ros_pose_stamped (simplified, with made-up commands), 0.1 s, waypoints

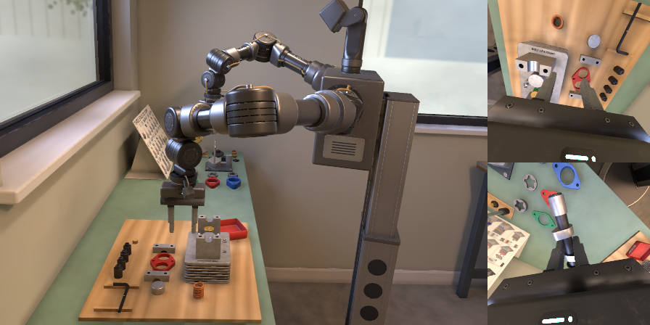R 570 -202 1126, 0 0 -100, -90 43 0, 18. L 437 470 1022, 0 -1 -100, 96 27 -1, 46. Base. Camera 80 1431 1533, 20 -93 -30, -97 -22 6
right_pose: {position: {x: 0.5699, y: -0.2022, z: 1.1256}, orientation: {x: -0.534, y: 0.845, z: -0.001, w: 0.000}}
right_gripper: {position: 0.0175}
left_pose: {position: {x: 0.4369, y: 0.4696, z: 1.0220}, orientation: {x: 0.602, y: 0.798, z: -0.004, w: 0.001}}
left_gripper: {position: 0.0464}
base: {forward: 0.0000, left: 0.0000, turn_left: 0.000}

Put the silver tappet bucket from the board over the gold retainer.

right_pose: {position: {x: 0.5703, y: -0.2026, z: 1.1277}, orientation: {x: -0.535, y: 0.845, z: 0.002, w: 0.000}}
right_gripper: {position: 0.0078}
left_pose: {position: {x: 0.4664, y: 0.5406, z: 0.9435}, orientation: {x: 0.603, y: 0.798, z: -0.001, w: 0.000}}
base: {forward: 0.0000, left: 0.0000, turn_left: -0.001}
